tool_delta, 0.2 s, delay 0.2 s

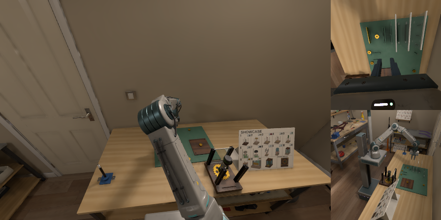R 52 571 603, 0 100 0, -12 0 99, 23. Base. Camera 811, 0 55 83, 100 0 0

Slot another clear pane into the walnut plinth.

R563536538500501499500 B500500500
